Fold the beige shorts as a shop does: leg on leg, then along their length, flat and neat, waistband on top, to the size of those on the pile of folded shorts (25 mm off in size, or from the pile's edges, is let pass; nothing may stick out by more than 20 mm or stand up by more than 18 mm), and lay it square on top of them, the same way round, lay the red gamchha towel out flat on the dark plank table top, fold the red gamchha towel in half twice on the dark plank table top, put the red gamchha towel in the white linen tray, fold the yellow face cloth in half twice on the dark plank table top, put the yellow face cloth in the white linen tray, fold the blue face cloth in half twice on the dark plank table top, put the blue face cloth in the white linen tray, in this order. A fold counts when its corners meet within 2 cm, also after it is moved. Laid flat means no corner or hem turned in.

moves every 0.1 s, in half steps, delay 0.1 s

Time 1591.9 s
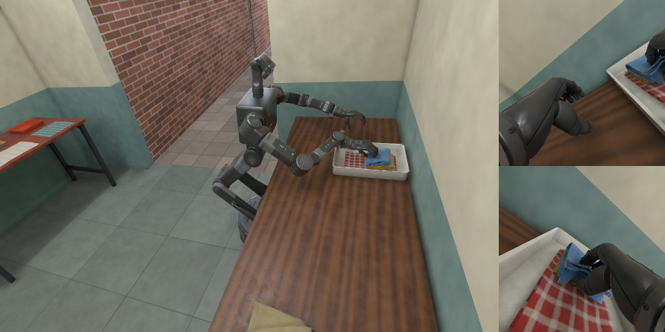C535 R644734573551585488581447474017t516535622i521566625m504568624r487565622l472566609e539709532 L642717630546587480418550527058t515490625i521416626m504416626r487416622l473414609e568699719

Rt500498501r500497500l501499500
Rt500499500m500499500l501498500
Rm500499500r500497499
Rt499500500l500499500
hold
Rt500499500
hold
R497500497
hold
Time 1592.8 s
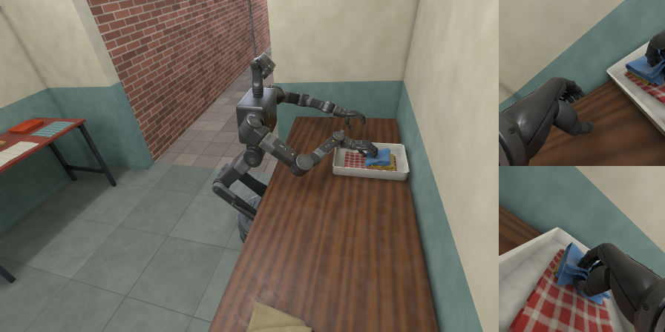C535 R643734573551585488581447474022t515529624i521565625m504566625r487562622l473563609e539709532 L642717631546587480418550527058t515490625i521416626m504416626r487416622l473414609e568699719

hold
R499498498
hold
Ri500501500
Rr500499500
R497498499r500501500l500501500
R496498499499500498500t500499500r500503500l500503500
R496498499498500494500t500498500r500504500l500505500
R494498500498500492500t499500500m500499500r500502500l500503500
R494498502498500492500t500503500r500497500l500498500
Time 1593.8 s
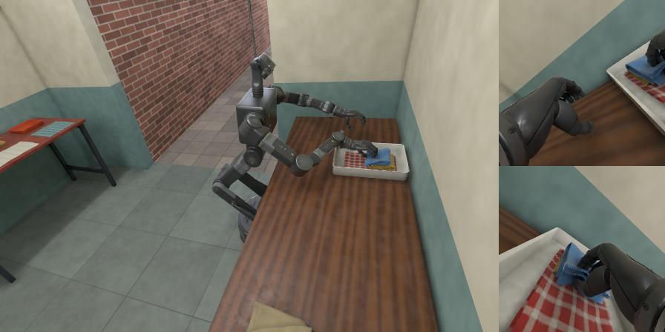C535 R643734573553584487580446474023t515528624i521566625m504567625r487565621l473566609e538709532 L642717630546587480418550527058t515490625i521416626m504416626r487416622l473414609e568699719

R494498502498500492500t500509498i500497499m500498499
R494498502498500492500t501514497i500494499m500496499
R492498502498500492500t501512497i500494499l500499500
R492498501498500492500i500495499m500496499r500498500l500499500
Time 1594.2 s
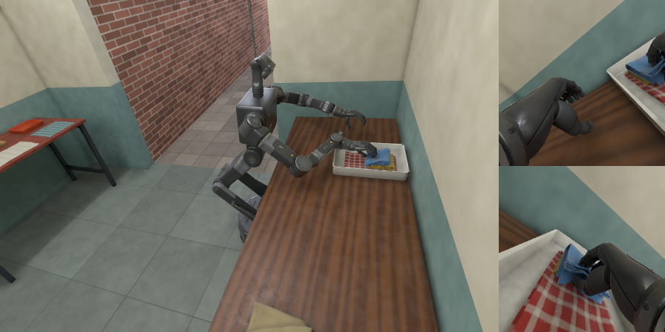C535 R643734573557581485577441475015t515535623i521564624m504566625r487563622l472564609e537711532 L642717630546587480418550527058t515490625i521416626m504416626r487416622l473414609e568699719

R494498500498500492500t501507498i500495499m500496499r500497500l500498500
R494498500498500492500i500494499l500498500
Rt501507498m500496499l500498500
Rt500508498r500498500l500498500
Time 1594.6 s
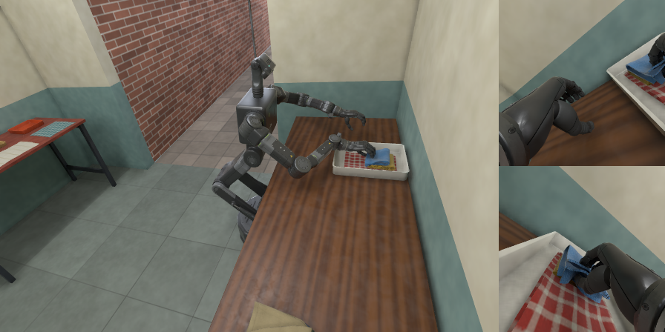C535 R642734573561578484574437476010t516538623i521563625m504563625r487561622l472562609e536712532 L642717630546587480418550527058t515490625i521416626m504416626r487416622l473414609e568699719

Ri500494498m500496499r500497500
Rt500507498
Rt500505498i500495499l500499500
Rt500502499i500496499r500498499
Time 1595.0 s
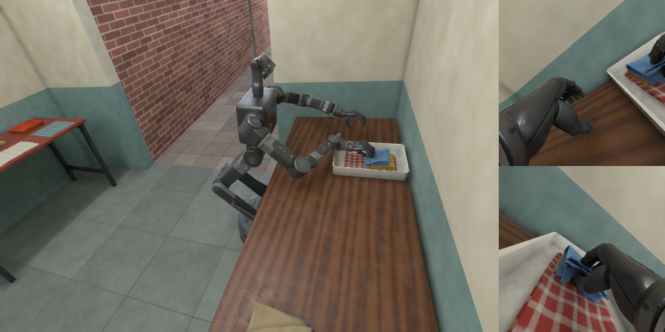C535 R642734573561577484574437477009t516539623i521562625m504563625r487560622l472560609e536712532 L642717631546587480418550527058t515490625i521416626m504416626r487416622l473414609e568699719

Rt500501500i500497500m500498500l500499500
Rt500501500i500498500
Rt500501500
Rt500501500r500497500l500499500
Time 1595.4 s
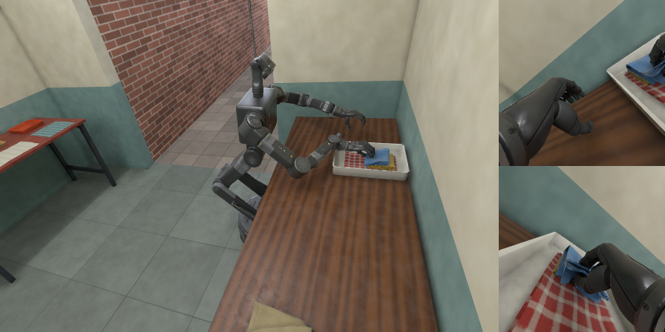C535 R642734573561577484574437477011t516536624i521562625m504562625r487558622l472559609e536712532 L642717631546587480418550527058t515490625i521416626m504416626r487416622l473414609e568699719

Rt499500500
R496498499501502502500i500499500
R494498500502502506500t499500500r501500499l500501500
R494496502502500508500t500498500i500501500m500500499r501503499l500504500
R494496500504500507500t500497500m500501500r500505499l500506500
R494498500505500509500t500497500r500504500
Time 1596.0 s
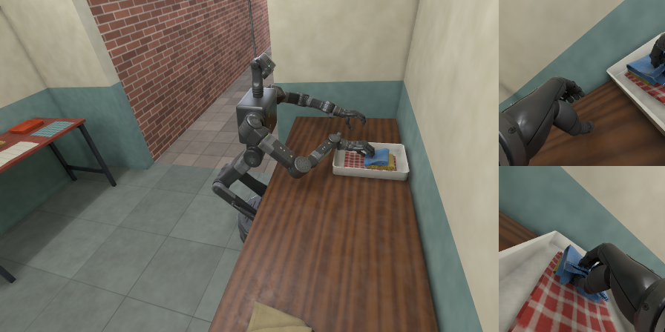C535 R641734574559579484575439476013t515534624i521562626m504562625r488559622l472560609e536712532 L642717631546587480418550527058t515490625i521416626m504416626r487416622l473414609e568699719

R492498501503500510500i500501500m500501500r500504500l500503500
R494496502503500510500t500498500r500502500l500502500
R494498502502500508500i500501500
R496498499502500506500
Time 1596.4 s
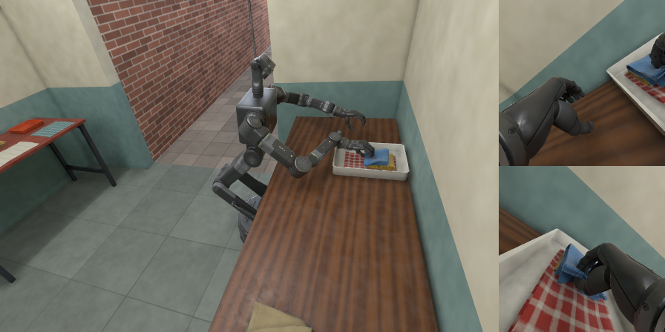C535 R640734574554583486579444474018t515531624i521564626m504564626r487564622l472565609e537711532 L642717630546587480418550527058t515490625i521416626m504416626r487416622l473414609e568699719

R496498499
hold
Ri499499499
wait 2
R497498499499500498500r500501500l501501500
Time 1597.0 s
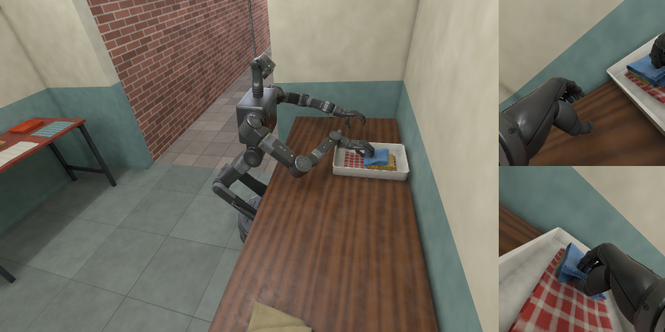C535 R640734574552584487580447474019t515530624i520564625m504564625r487564622l472566609e537711532 L642717630546587480418550527058t515490625i521416626m504416626r487416622l473414609e568699719

R496496499499500496500t500498500i500502500m499501499r500502500l501503500
R496496499500500494500m499502499
R494494500499500492500t500497500i501504500m500503499r500503500l500503500
R494496500497500490500i501502500m500503500r500502500e498502494
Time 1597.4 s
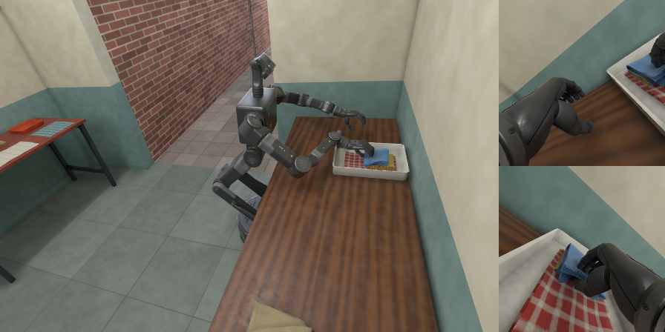C535 R640733574554583486579444474023t515528624i520566625m503566625r487566622l473569609e536711532 L642717631546587480418550527058t515490625i521416626m504416626r487416622l473414609e568699719

R494494500497500490500t500497500i500502500m500503500r500503500l500503500
R496494499498500492500m500502501
R496494499498500494500t500496501i500503501m500502501r500503500l500503500
R494494500498500494500t500497500
